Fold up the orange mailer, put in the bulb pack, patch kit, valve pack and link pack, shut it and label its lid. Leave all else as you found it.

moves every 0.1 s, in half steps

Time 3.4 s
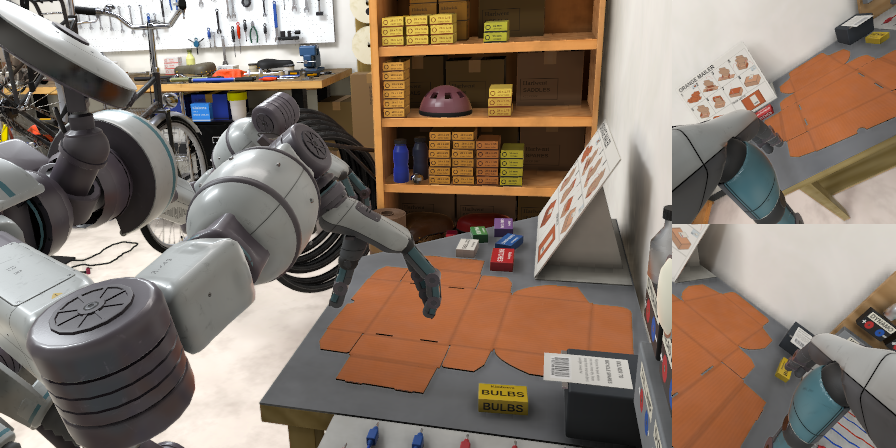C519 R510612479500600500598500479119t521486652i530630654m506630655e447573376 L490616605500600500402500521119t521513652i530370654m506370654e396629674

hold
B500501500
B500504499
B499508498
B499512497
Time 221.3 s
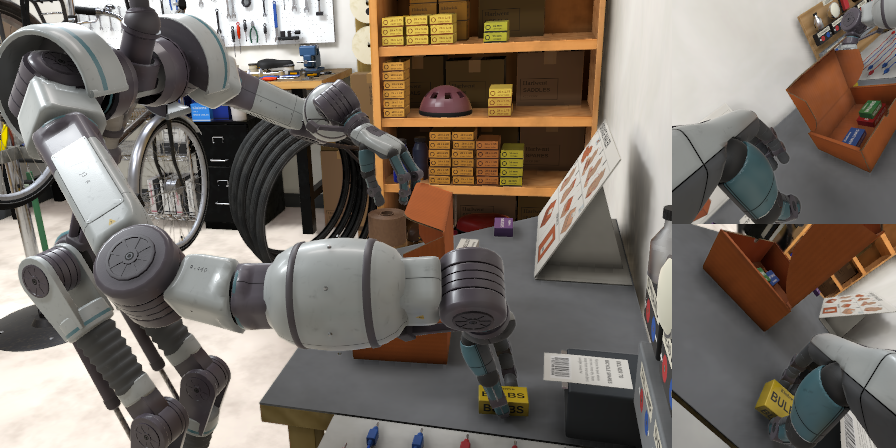C519 R552644462527596494521500598038t521526653i529584655m506585654e429590463 L524606597516597485424522561049t521477654i530408655m505407654e476586732

R498460501
R498422501
R496400500500504500500
R487414505501508502500e483474473
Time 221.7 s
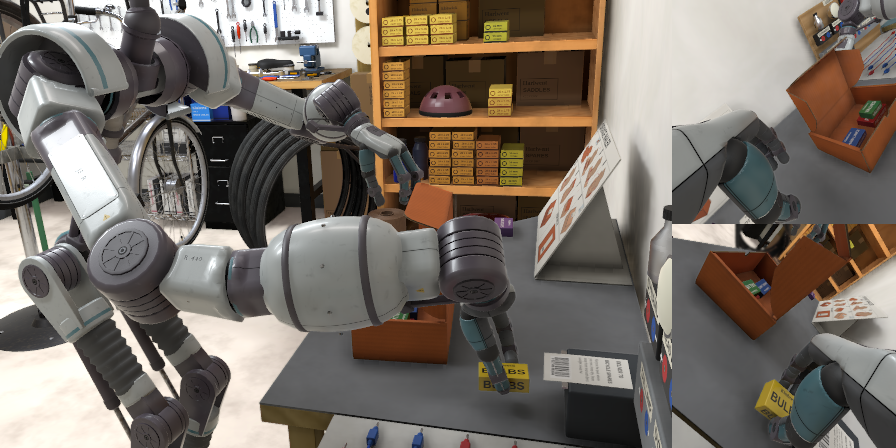C519 R551632462527596494522500598038t521526653i529584655m506585654e427586460 L524606597516597484424522561049t521477654i530408655m505407654e476586732

R475436508500516500500
R463460510500524500500
R450484516501532502500
R445490518500536500500
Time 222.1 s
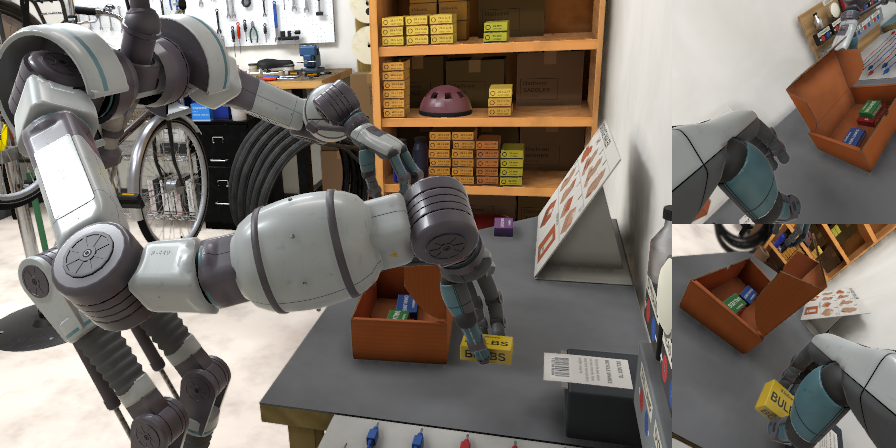C519 R546623464526596490534501594038t521526653i529584655m506585654e417586453 L524606597516597484424522561049t521477654i530408655m505407654e476586732

R439496520502540499500
R437496521502540499500
R439496520502540499500
R441496519502540499500
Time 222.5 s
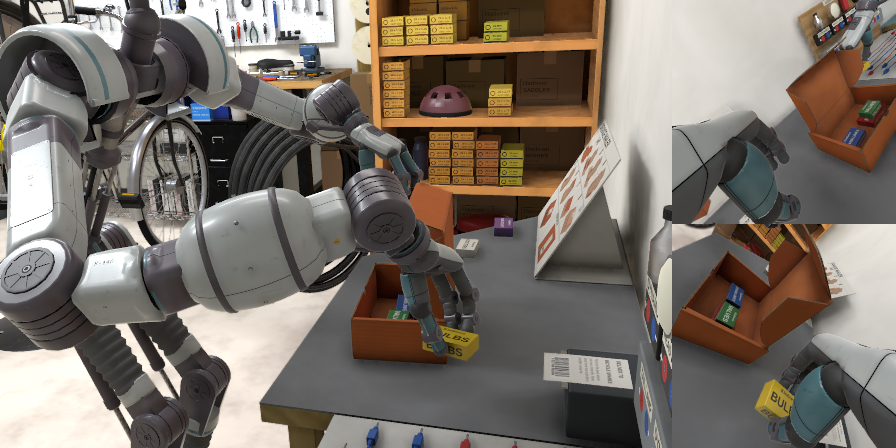C519 R532621468522596483561501579038t521526653i529584655m506585654e399588447 L524606597516597484424522561049t521477654i530408655m505407654e476586732

R441498519502540499500
R439496520500540500500
R439496520500540500500
R440496517501540502500
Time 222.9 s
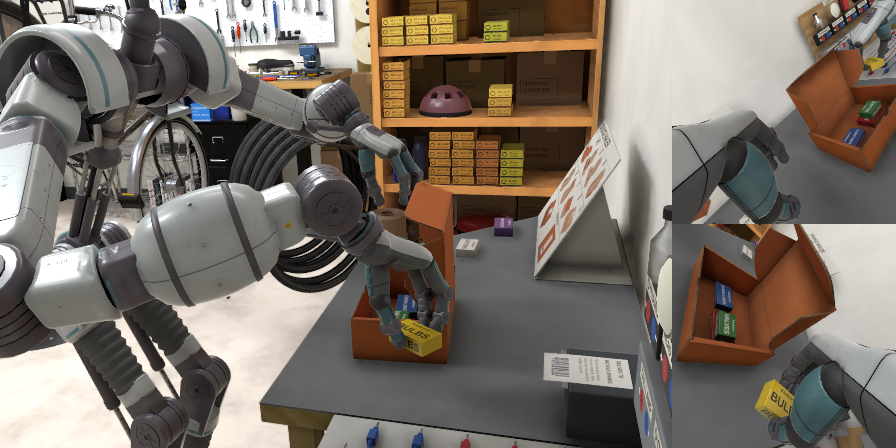C519 R520620472516596477581500559038t521526653i529584655m506585654e384587444 L524606597516597484424522561049t521477654i530408655m505407654e476586732

R440498517503540501500
R442496517500542500500
R441498519500542500500
R442496521500540500500e462494496
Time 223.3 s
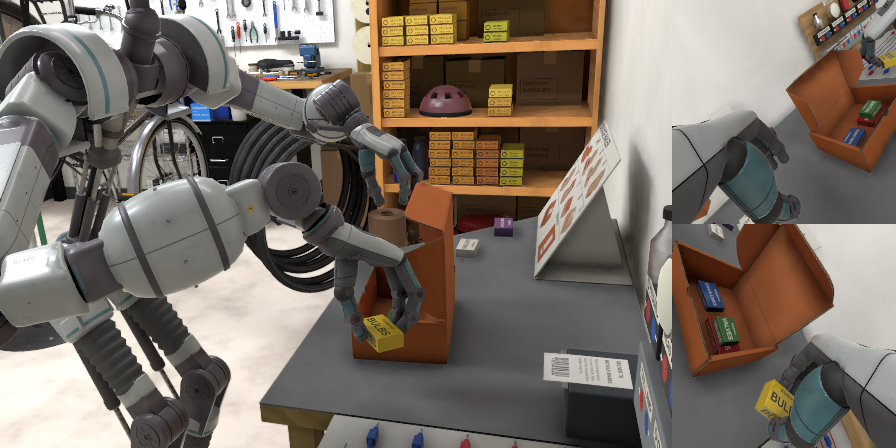C519 R509620475510596474593500537038t521526653i529584655m506585654e374587443 L524606597516597484424522561049t521477654i530408655m505407654e476586732

R446498522501538502500
R452496526501536502500
R463498543500536500500
R474498564500534500500
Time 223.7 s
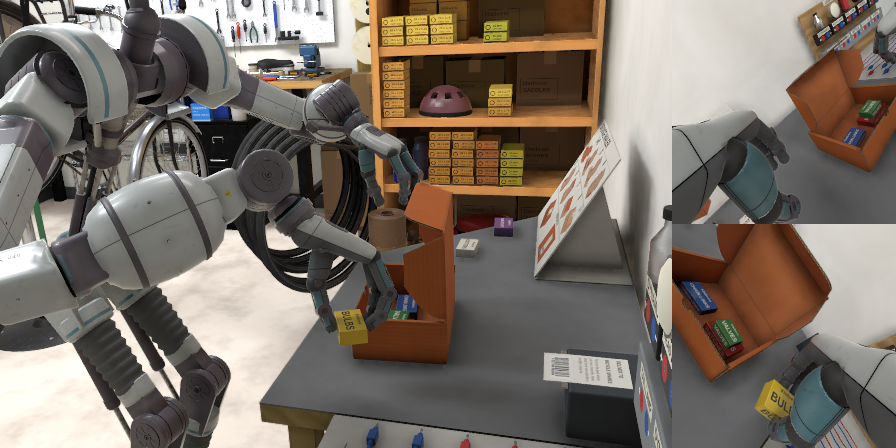C519 R497619481503596473600500509038t521526653i529584655m506585654e369588443 L524606597516597484424522561049t521477654i530408655m505407654e476586732

R497500596499528503500
R521500623499522503500
R535502641499518503500
R538502644499516503500
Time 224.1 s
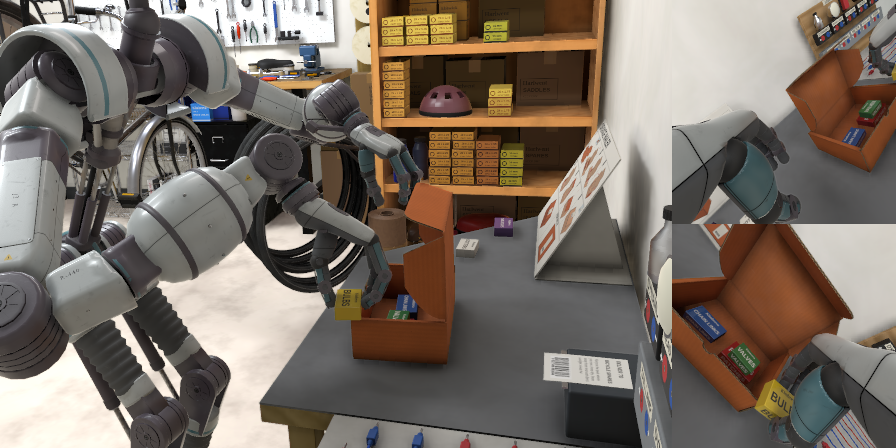C519 R498619500498596473600500493038t521526653i529584655m506585654e388602454 L524606597516597485424522561049t521477654i530408655m505407654e476586732

R538502644498516501500e639562593
R539500640498516501500e634550597
R552504619500514500500e622536594
R568512594501508502500e603522584
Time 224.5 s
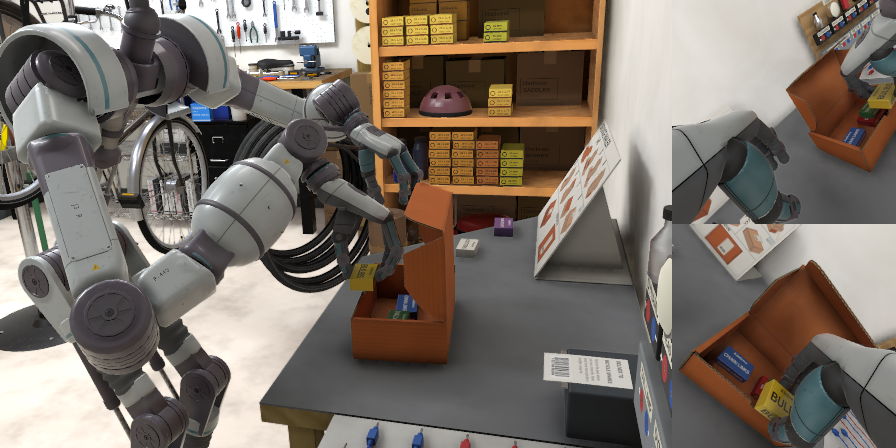C519 R507619530495596473598500480038t521526653i529584655m506585654e414613473 L524606597516597485424522561049t521477654i530408655m505407654e476586732

R587524560500504500500e580510565
R592534536e559502550
R569558516e523510530
R538572504e491518516
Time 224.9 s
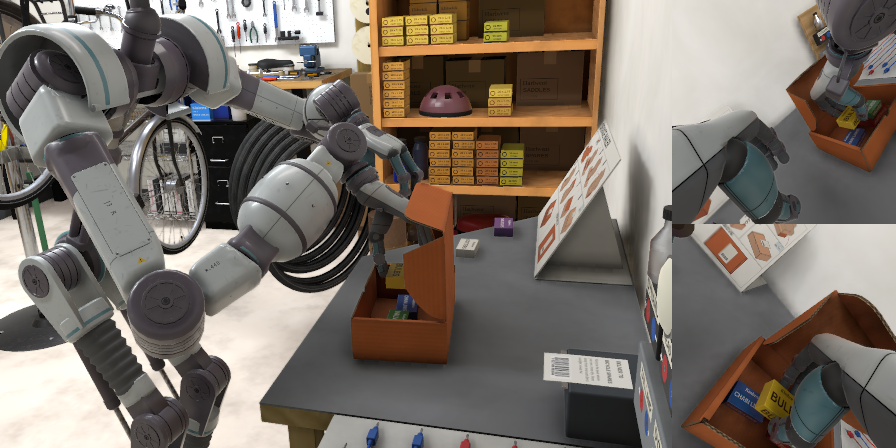C519 R524626539493596473598501478038t521526653i529584655m506585654e427615484 L524606597516597485424522561049t521477654i530408655m505407654e476586732

R512574497e474522504
R503554497t500508499i500494499m500498500e477516501
R499530498t500503500i500498500m500499500e484508498
R499512498500500500500t500499500i500501500m500501500
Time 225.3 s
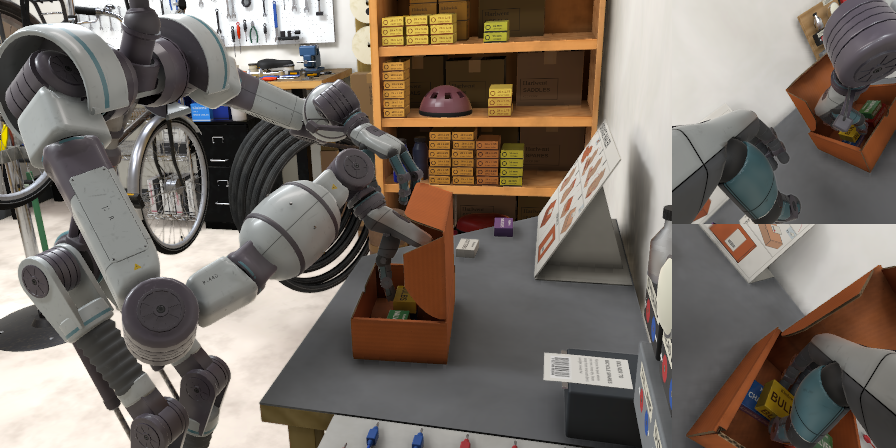C519 R525638539494596473598500478039t521526653i530584655m506585654e423618484 L524606597516597485424522561049t521477654i530408655m505407654e476586732

hold
Rt500499500i500501500m500501500
Ri500501500m500501500
Rt500497500i500503500m500503500
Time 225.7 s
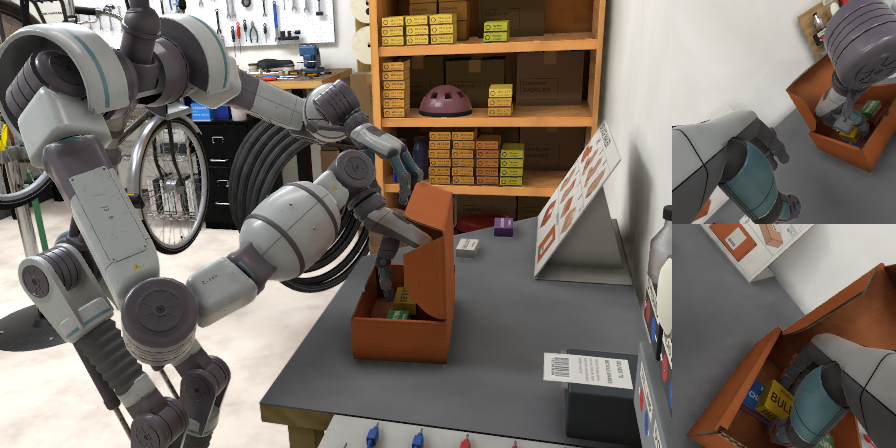C519 R525638539494596473598500478042t521524653i530586655m506587654e423618484 L524606597516597485424522561049t521477654i530408655m505407654e476586732

Rt500494500i500508500m500508500
Ri500509500m500508500
Rt500497500
Rt500501500
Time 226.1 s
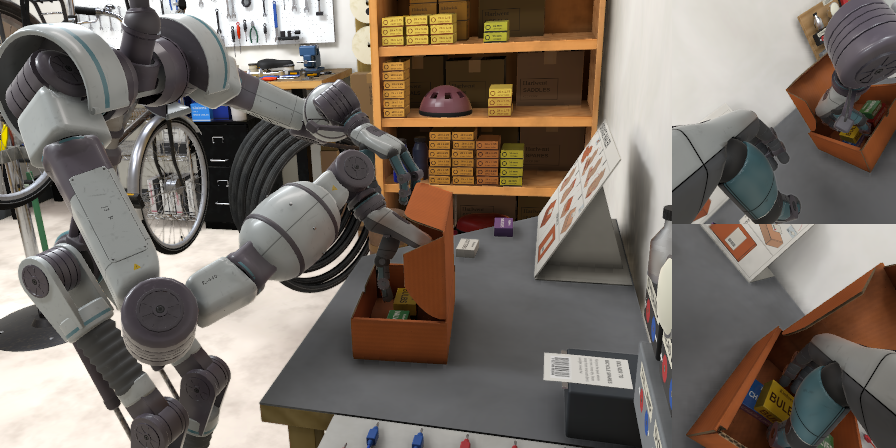C519 R525638539494596473598500478056t521520653i530595655m506595654e423618484 L524606597516597485424522561049t521477654i530408655m505407654e476586732

hold
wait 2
R488466503t500505500i500496500m500497500 Lt500496500i500503500m500504500
R473432498t500506500i500494500m500493500 Lt500494500i500505500m500505500
R444420484t500506500i500494500m500495500 Lm500505500
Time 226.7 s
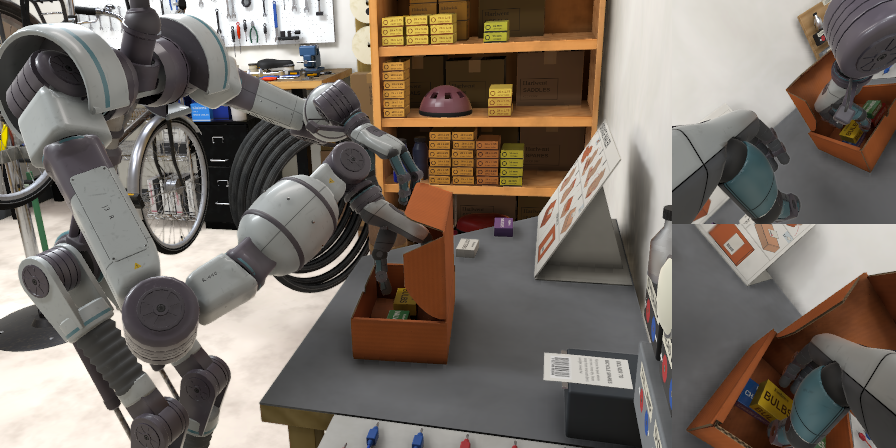C519 R524634539494596473598500478051t521522653i530594655m506594654e424617483 L524606597516597485424522561045t521475654i530409655m505409655e476586732

R416438463t500505500i500494500m500495500e457484451 Lt500499500i499500500m501500500
R403456440504496499500t500504500i500495500m500495500e422484428 Lt500493498i500504499m500503499
R412464419507490495500t500504500e394476413 Lt500499500i500501500m500502500
R433476398512482493500t500507499i500494499e364466402 Lt500496499i500502500m500501500
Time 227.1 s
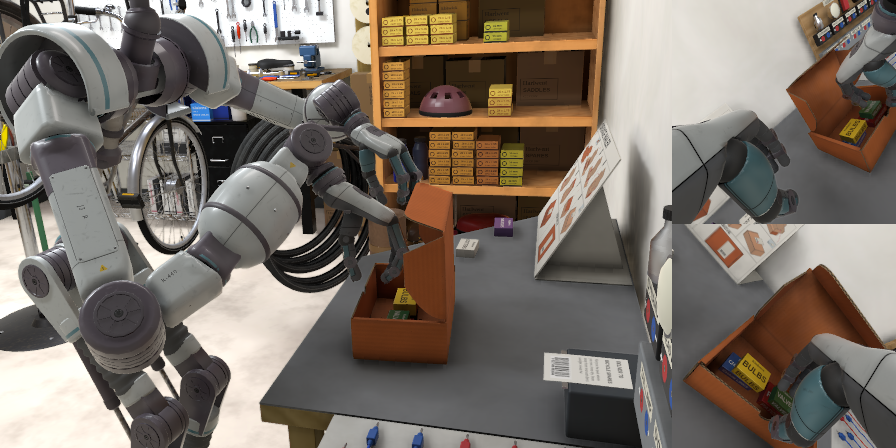C519 R508622531496597474598499480038t521528654i530586655m506587654e410614471 L524606597516597484424522561035t522469653i530413654m506413654e476586732

R454482380518476491500t500501500i500499500e342446395 Lt501491498i500505499m500502499
R465486370522474489500t500501500e328428399 Lt500501500i500499500m501500500
R467488369521472487500t500498500e325412408 Li500500501m500500501
R471484369522470485500t500499500e332394421 Li500498501
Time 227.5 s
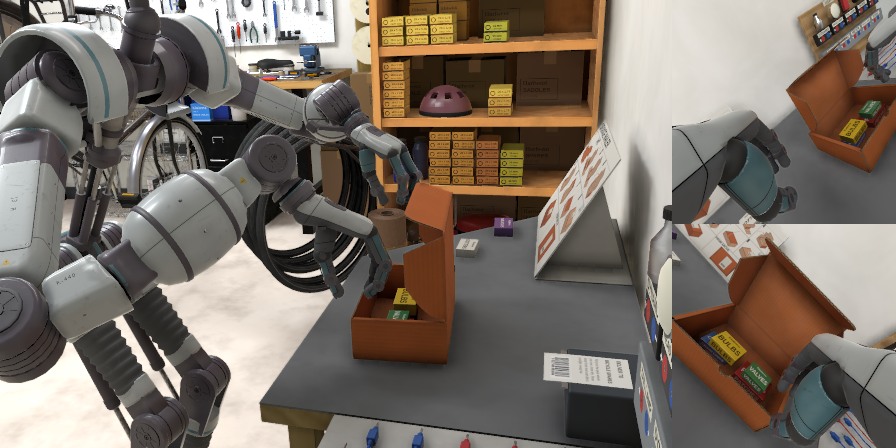C519 R499618505507599488600493498033t521531653i530584655m506585654e378600451 L524606597516597484424523561033t522467653i530414654m506414654e476586732

R475486374524470484500e348384434
R497480396526472485500
R519478423530474488500 L502500499500500500500
R543476451530476490500 L520498485488504503500
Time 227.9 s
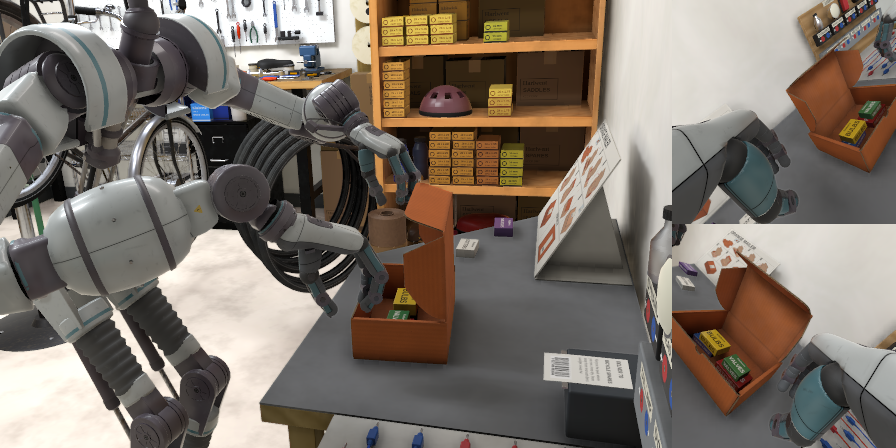C519 R497614486517598507597482516034t521531653i530585655m506585654e357582441 L524605597516597484424523561035t521470653i530414655m506414655e476586732

R556478469530478490500 L542496466477510507500
R566478482532478489500 L558494451468516511500
R569478485533478491500 L561492448466516512500
R570476487531478492500 L562490449463516510500
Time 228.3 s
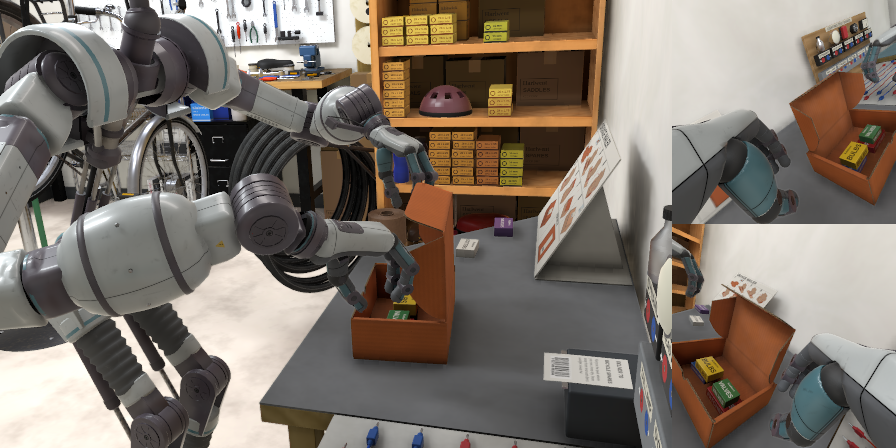C519 R510610482520593531592472526034t521531653i530585655m506585654e366587443 L533604588508594466428529563035t521470653i530414655m506414655e477588730

R569476490531478492500 L559490448463516510500
R570476491531478492500 L561492448463516510500
R570478491531478492500 L561494448463514510500
R571478493531478492500 L558494446463514510500e525520460
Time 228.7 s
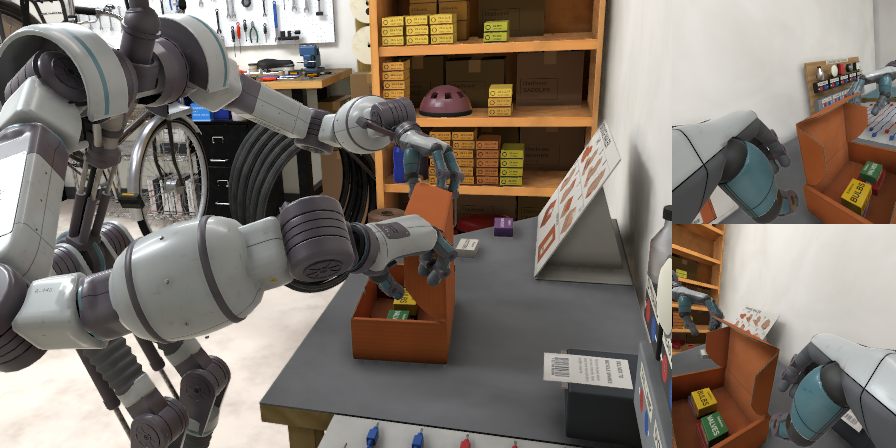C519 R524604480518583553586461532034t521531653i530585655m506585654e385597449 L544602576497583444432539562035t521470653i530414655m506414655e480593724

R568482497529480493500 L556494445465514510500
R558486511524484495500 L543496442473510507500
R546494529516490496500 L527500438481506506500
R532500548 L508502434
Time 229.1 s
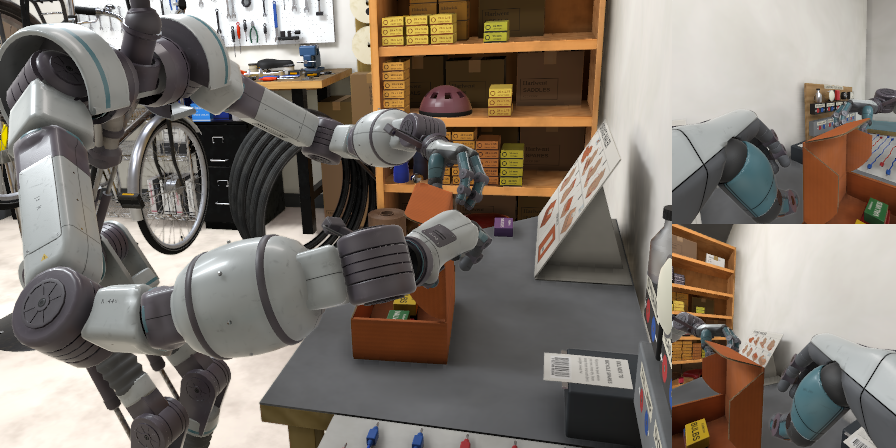C519 R535601482514572568581452535034t521531653i530585655m506585654e403601457 L552601566488572431434546560035t521470653i530414655m506414655e485598713

R523502558502500499500i500501500m500501500 L497504434t500501500i500499500
R509502555497500503500t500498500i500502500m500502500 L485502448502502499500t500502500i500498500m500498499
R495502541493502505500t500499500i500501500m500501500 L480500467508504499500t500501500i500499500m500500499
R484496530492502507500t500496500i500504500m500503500e481486484 L477496481511504500500t500503500i500497500m500497500
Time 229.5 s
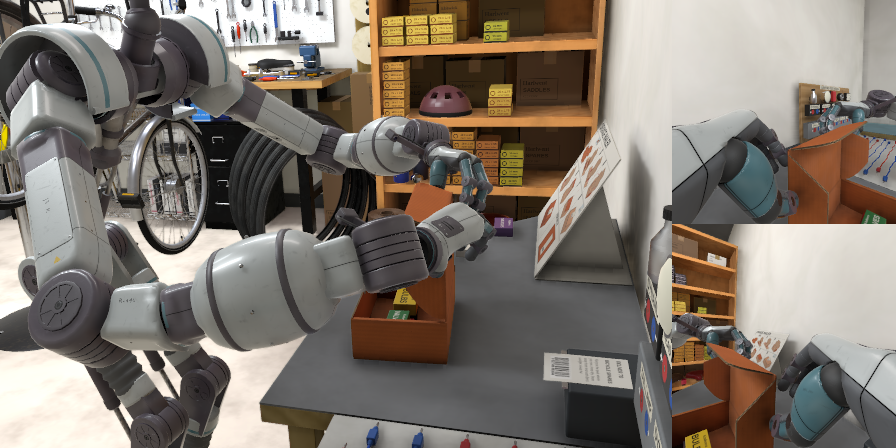C519 R539602493513572568581452535036t521530653i530586655m506586654e405603459 L551602554486571431435546560037t521471653i530413655m506413654e489602704

R481496529492502507500t500499500i500501500m500501500 L475496482513504499500t500501500i500499500m500499500
R483494528492502507500t500496500i500504500m500504500 L475496480513504501500t500504500i500496500m500496500
R483500528492502507500t501500500i500500499m500501500 L475498480513506501500t501502500i500499500m500499500
R477502522493500499500t502497500i500502500m500503500 L472500490506506493500t502503500i500498500m500498500
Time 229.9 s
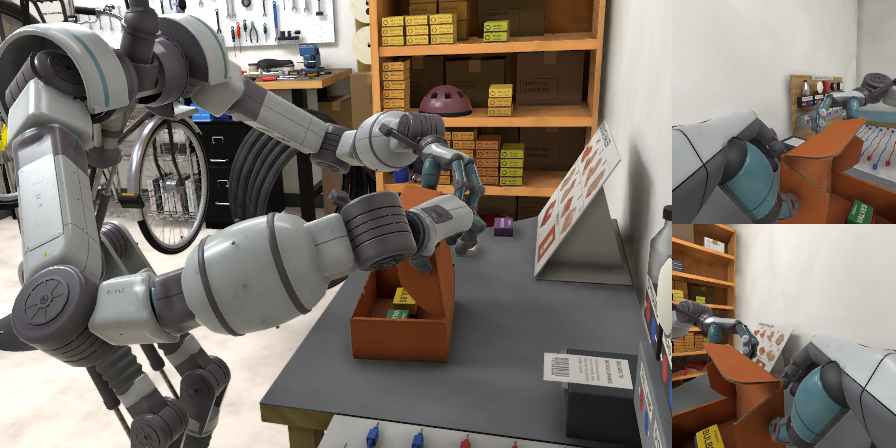C519 R535601499510577563584459537043t520526653i530589655m506589654e401600456 L546601550483577439437540567044t520475653i530410655m506410654e492600701

R467508515497498486500t503499500m500501500 L464506502497504486500
R459512510500496478500 L458514508492504480500
R456512509501496476500t502501500m500499500 L458512508491504478500m500501500
R460518507501494476500t501501500 L460518507489506478500t500495500i500504500
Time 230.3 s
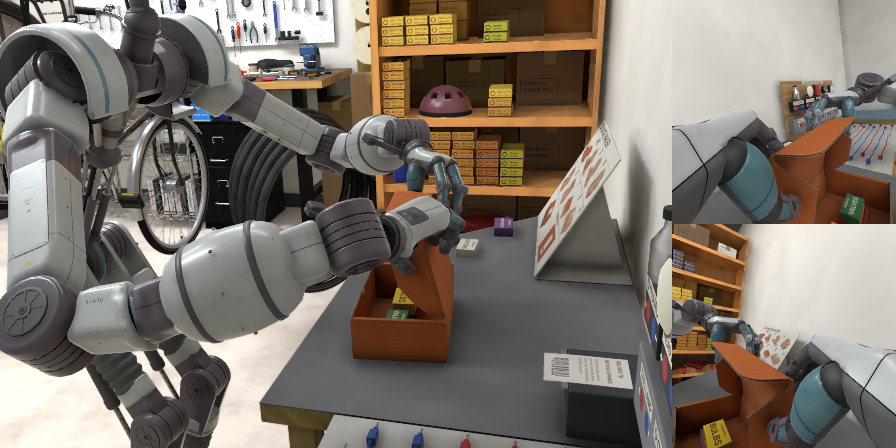C519 R528603501518577562577450539045t522525653i530590655m506590655e392605457 L539603551491577436445549567047t521476653i530408655m506410654e488602705

R462526507502492478500i500499500 L461524509488508481500t501489499i500508499m500503499
R462528509504492477500t500503500i500496499 L461528509488508481500t501482497i500512498m500505499
R462528509504492477500t500506500i500494499m500498500 L462530509489508478500t501482497i500514497m500505499e475500534
R464530508499492481500t500506499e464528517 L464534506493508481500t501488497i500514497m500505499e483492528
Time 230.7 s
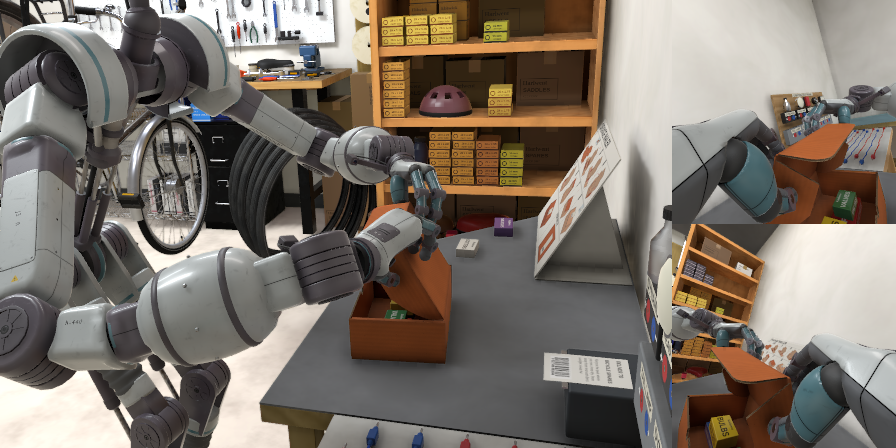C519 R521607502526573564568439542043t522526653i530589655m506590654e383613461 L532606552498573431454560565033t522466652i530411655m506413654e481604712

R468532506495492487500t500506499e471514509 L469536508500508485500t500496499i500510498
R473534507492492490500t501505499i500496499m500498499e474510506 L471536507504508488500t499501500i500507499m500502500
R474536506492492490500e477512507 L473538507506508487500t499504501i500504500m500500501
R481524506493494494500t501504500i500497500e484508504 L481528506t500504501i499503500m500499501
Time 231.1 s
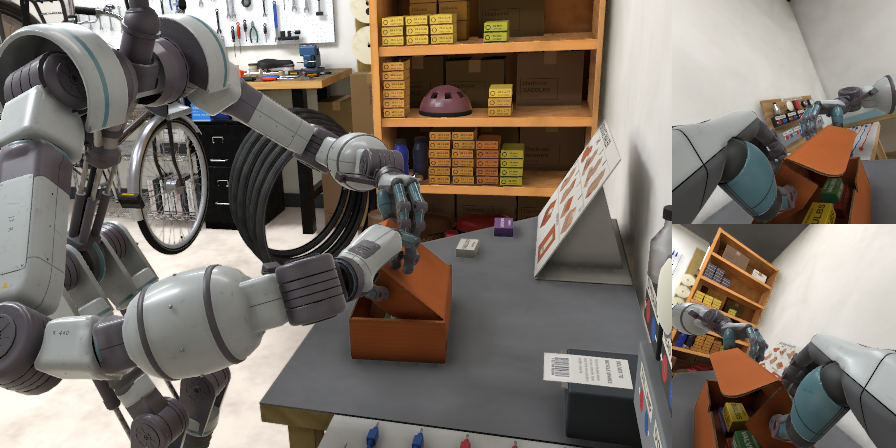C519 R514614504530573562558435548035t521530653i530584654m506587654e377616463 L525614553503572431466566568028t521464652i530415654m506417653e479603716

Rm500499500 Lt500503501i499502500m500498501
R498502501 Lt501502501i500501500
R500502500500500500500t501504499i500497499m500498500 L502504499t501502501i500501500
Rt500505499 Lt501502500m500499500
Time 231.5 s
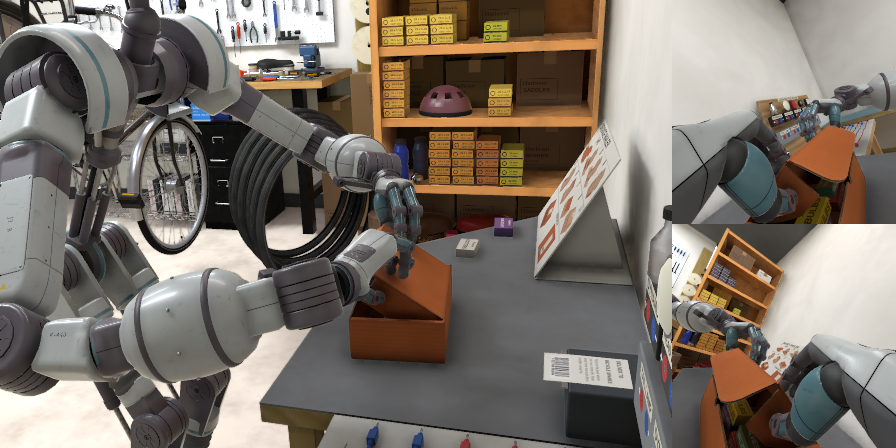C519 R513616504530573561557435550033t521531653i530584654m506586654e376616463 L524615554503573432468566568032t521468653i530414655m506416654e479602716

Rt500503500i500498500
Rt500502500 Li500501500
Rt500501500i500499500m500500501
hold
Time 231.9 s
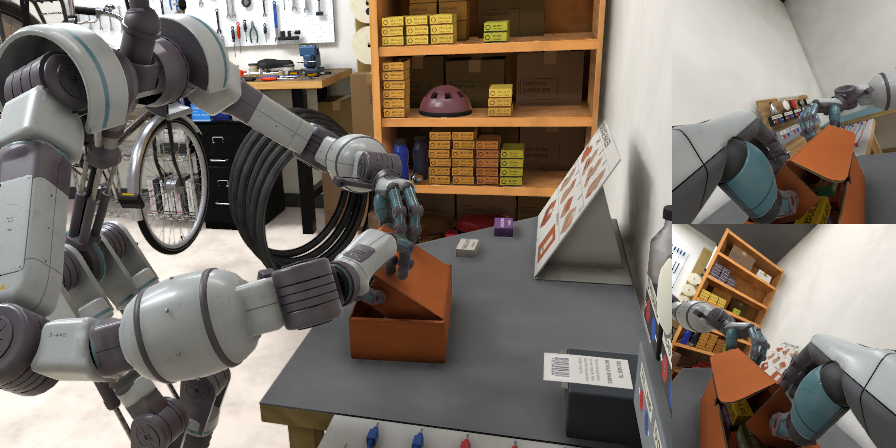C519 R513616504530573561557434550032t521532653i530583654m506584654e376616463 L524615554503573432468565568035t521470653i530414655m506415654e479602716

R497486486498502501500t500501500
R490460463497504503500t500501500i500500501m500500499 Lt501500500
R485440458493510509500t500499500i500501500
R484436481490520517500t500496500i500504500m500503500
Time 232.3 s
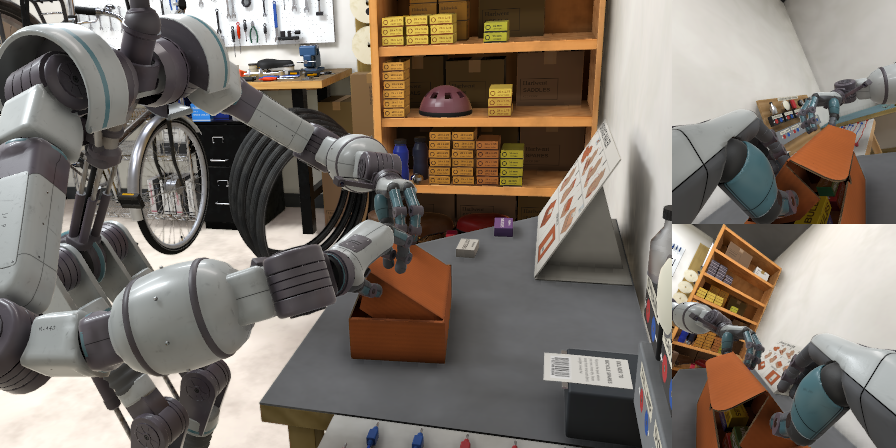C519 R512609499530575559560437550032t521532653i530583655m506584654e374611459 L524615554503573432468565568035t521470653i530414655m506415654e479602716

R485444510487528520500t500493500i500507500m500507501
R487452527486532523500t500491500i500510500m500511501
R492468533486530523500t500489500i500511500m500512500
R494480535486530523500t500488500i500512500m500512500
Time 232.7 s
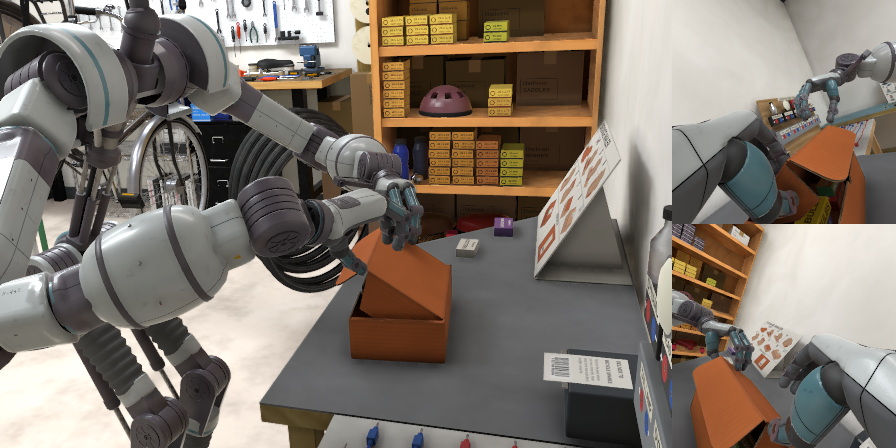C519 R509600502528585545578453541051t521523653i530593654m506595654e368597448 L524615554503573432468565568035t521470653i530414655m506415654e479602716

R498494538487528520500t500488500i500512500m500512500
R497500542485530521500m500507500
R499506546485530521500
R501504545485530521500
